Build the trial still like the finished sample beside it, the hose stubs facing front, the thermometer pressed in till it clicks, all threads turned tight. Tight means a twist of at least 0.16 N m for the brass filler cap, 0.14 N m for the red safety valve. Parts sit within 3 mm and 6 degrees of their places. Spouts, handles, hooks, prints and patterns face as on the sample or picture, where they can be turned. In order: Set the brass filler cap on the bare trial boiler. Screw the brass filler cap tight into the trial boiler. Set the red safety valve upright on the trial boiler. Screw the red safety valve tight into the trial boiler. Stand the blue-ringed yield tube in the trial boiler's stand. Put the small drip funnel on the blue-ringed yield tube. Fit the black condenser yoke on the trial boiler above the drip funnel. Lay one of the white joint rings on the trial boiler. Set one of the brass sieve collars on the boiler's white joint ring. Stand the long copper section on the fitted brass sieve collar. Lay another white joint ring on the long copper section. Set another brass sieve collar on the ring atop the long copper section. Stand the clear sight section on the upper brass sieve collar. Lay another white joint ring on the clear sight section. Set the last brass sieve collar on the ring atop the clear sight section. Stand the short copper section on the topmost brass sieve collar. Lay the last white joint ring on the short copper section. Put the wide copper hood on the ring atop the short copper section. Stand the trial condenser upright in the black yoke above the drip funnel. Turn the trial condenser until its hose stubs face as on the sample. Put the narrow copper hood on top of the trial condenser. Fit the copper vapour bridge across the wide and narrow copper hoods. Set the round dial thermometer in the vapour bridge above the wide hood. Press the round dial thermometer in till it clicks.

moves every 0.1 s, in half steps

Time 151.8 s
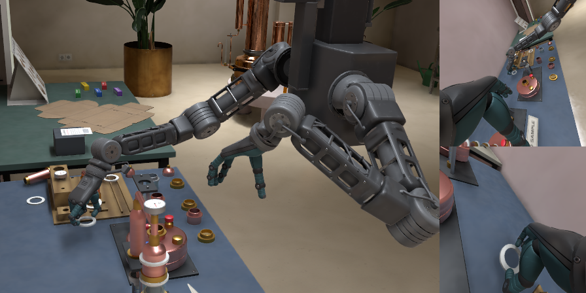C520 R410701619497600505445503416033t515514609i516579608m506544565r490543558e491643693 L517630538499600500582500442096t515512623i521394624m504394625r487393622e609631510

R560448434500512500500
R565448430500512500500t502519495i503483494m500501499r500500499
R570452431500512500500e510510490
R576456435502512500500
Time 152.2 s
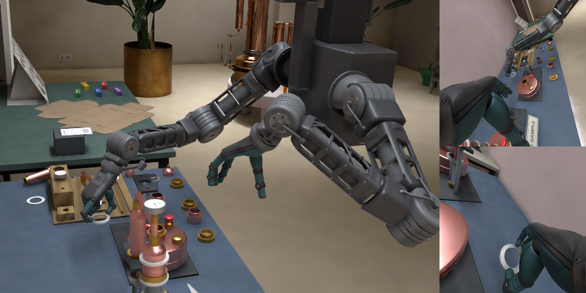C520 R423691605497600506438503422034t515514609i516579608m506545564r490543557e494646693 L517630538500600500582500442096t515512623i521394624m504394625r487393622e609631510

R582462443502514498500
R590468453500516498500m500500499r500501499
R597472458500516500500
R601478468502514500500
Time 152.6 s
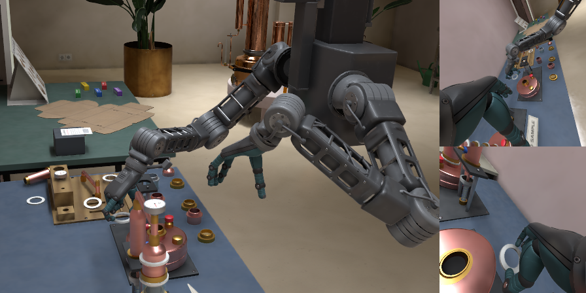C520 R442684595498600507430503429034t515514609i516579608m506545563r490544556e498650690 L517630538500600500582500442096t515512623i521394624m504394625r487393622e609631510

R601482474502514500500
R595488481502514498500
R586492487500512498500
R562496492500508500500
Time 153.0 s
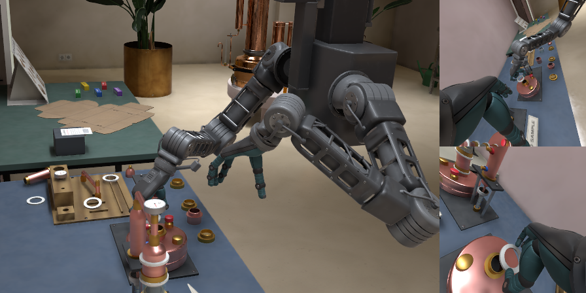C520 R461682592499600507423504436034t515514609i516579608m506545563r490544556e505655689 L517630538500600500582500442096t515512623i521394624m504394625r487393622e609631510

R538498497
R516500497
hold
R500500500
hold
